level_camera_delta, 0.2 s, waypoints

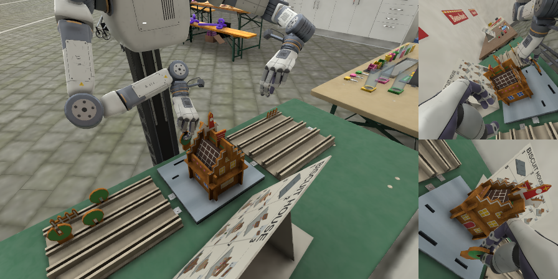R -103 486 635, -26 95 -19, 59 0 -81, 0, tips 15 38 124, 25 52 126, 7 55 125, -10 42 56, -22 42 51. L 190 345 681, -14 97 -18, 61 23 76, 31, tips 15 -24 124, 24 -70 125, 7 -70 125, -10 -40 66, -21 -39 60. Base. Camera 618, -2 63 78, 100 4 0

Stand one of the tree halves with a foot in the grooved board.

R558500522499499500500t503518493i496489496m499492496r500500500l500500500 L500500500500500500501t500500500i500499500r500500499l499500500 B500500500
